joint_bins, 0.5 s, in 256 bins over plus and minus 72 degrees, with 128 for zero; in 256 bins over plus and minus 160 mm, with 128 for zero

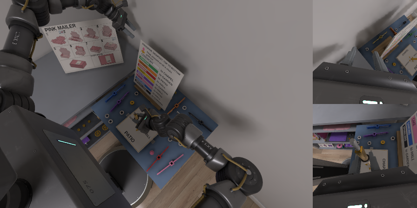R joints 74 16 -99 112 -39 -7 -110, 361 93 226, -19 68 -70, 96 26 -1, 25. L joints 101 53 -126 61 -31 40 -111, 677 476 315, 41 -49 -77, -76 -65 0, 50. Torso joints 841. Base. Camera 267 -131 961, 28 26 -92, 72 -69 2

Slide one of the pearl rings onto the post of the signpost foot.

115 126 119 111 138 129 108 0 128 128 128 128 128 128 128 116 127 128 128 128
